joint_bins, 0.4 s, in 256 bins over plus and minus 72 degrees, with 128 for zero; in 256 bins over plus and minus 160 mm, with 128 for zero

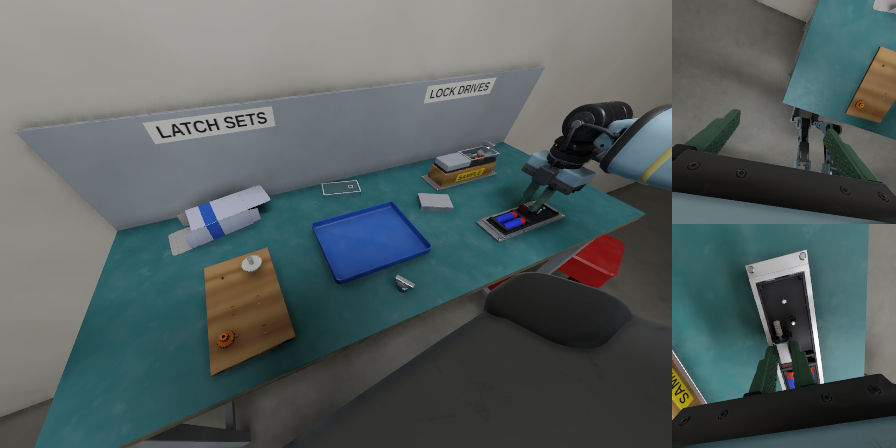R joints 108 95 -78 80 -89 88 -99, 367 -696 46, 0 -1 -100, -100 10 0, 19. L joints 19 127 33 112 130 -90 37, 403 338 274, 0 0 -100, 0 -100 0, 110. Torso joints 347. Base. Head -28 46. Camera 206 -38 429, 62 -32 -72, -46 -89 0

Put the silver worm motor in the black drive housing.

126 128 126 127 129 124 128 23 128 128 128 128 128 128 128 255 128 128 128 128 128 128
